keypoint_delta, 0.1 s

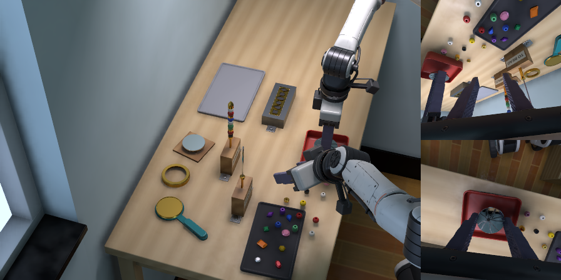R 268 1223 1172, 0 100 0, -24 0 -97, 57. L 161 1149 1012, -34 74 58, -86 0 -51, 52. Base. Camera 1279, -1 72 70, 100 2 0

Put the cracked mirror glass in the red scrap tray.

R501514502498500489503500509 L500500500 B500500500
